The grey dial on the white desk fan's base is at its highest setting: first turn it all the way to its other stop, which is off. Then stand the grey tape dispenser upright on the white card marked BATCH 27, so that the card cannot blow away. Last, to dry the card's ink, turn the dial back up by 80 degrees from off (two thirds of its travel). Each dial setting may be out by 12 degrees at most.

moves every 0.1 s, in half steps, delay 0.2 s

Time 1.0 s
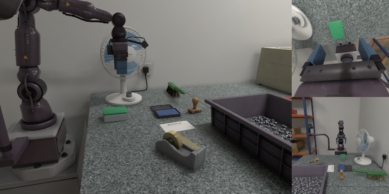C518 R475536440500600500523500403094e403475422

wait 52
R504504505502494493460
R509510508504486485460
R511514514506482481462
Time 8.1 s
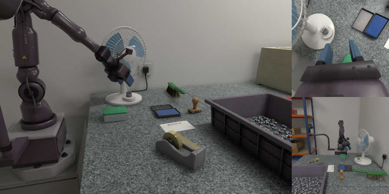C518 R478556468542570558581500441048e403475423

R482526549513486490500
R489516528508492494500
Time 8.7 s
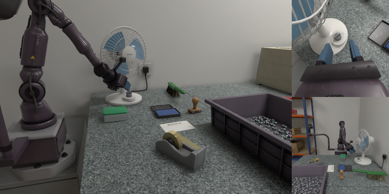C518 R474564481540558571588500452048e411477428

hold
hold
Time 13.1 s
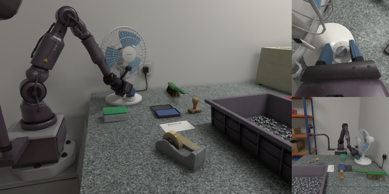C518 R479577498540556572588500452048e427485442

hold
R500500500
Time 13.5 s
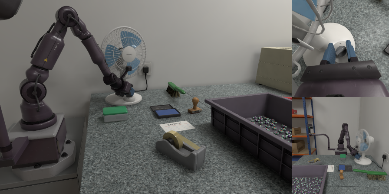C518 R479577498540556572588500452030e427485442

R498500501496488501500
R497500502494476502500
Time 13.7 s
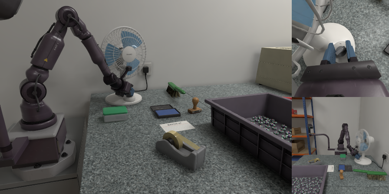C518 R479577498540556572588500452030e427485442

R497500502494470502500
R497500502492466503500
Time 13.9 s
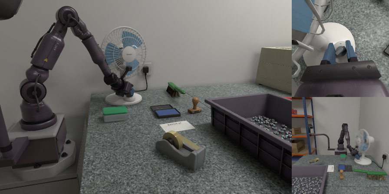C518 R479577498532558574592500460031e428485441

R495500504491464502500
R495500504493464500500
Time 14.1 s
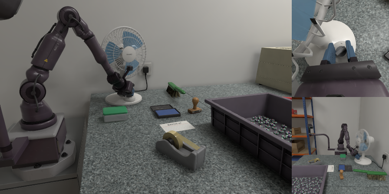C518 R479577498525560576595500469031e430486439

R497500502496464501500
R497500502496464501500
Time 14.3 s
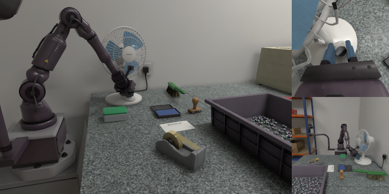C518 R478577499514563576598500483031e432487439

R496500501494464499500
R496500501496464498500
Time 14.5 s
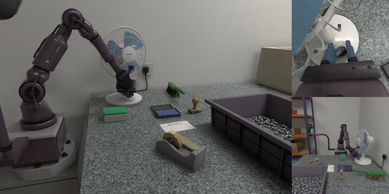C518 R478577499502565576600500497031e434488439

R496500501497464500500
R496500501497464500500
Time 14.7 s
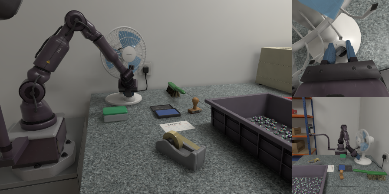C518 R477577499492566574599500511031e436490440

R496500501499464498500
R496500501500464500500
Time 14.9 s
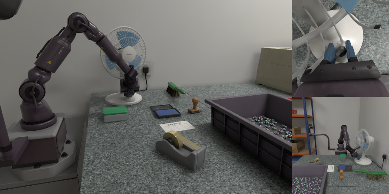C518 R477577499479568571596500528031e438492441

R496500501500464500500
R496500501500464500500
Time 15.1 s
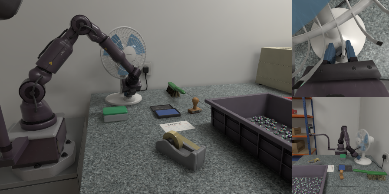C518 R477577499472568568592500538031e440494442

R496500501500464500500
R494500499503464500500
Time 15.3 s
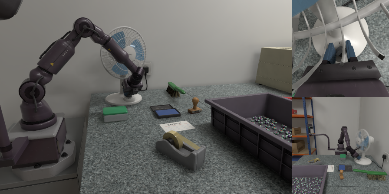C518 R476577498461568561584500554031e443496444

R494500499503464500500
R496500498504464502500
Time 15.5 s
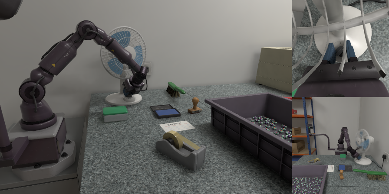C518 R476577498454569557578500562031e445499445

R496500498502464503500
R496500498502464503500
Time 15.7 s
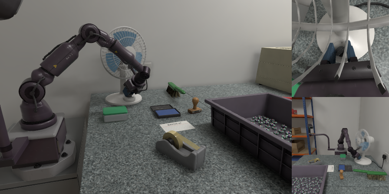C518 R476577498447568550569500573031e447502446

R496500498502464503500e513530520
R496500498504464505500
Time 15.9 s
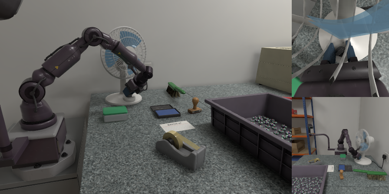C518 R475577497439567543558500582031e449505447

R496500498502464506500
R498500497502464506500
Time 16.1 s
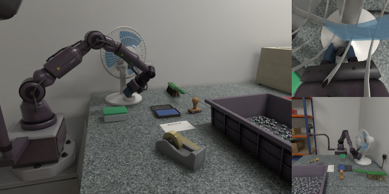C518 R475577497433566534545500589031e451509450

R498500497503466508500
R499500498503466508500
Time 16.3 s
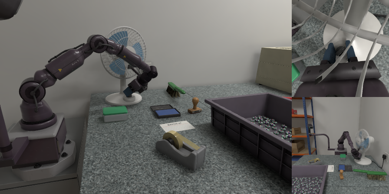C518 R475577497428565525532500595031e452513452

R499500498502464509500
R499500498502466509500
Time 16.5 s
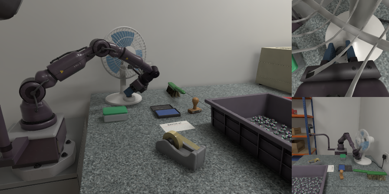C518 R475577496423562515520500598031e454517454

R499500498500470507500
R499500498500476507500e514536502
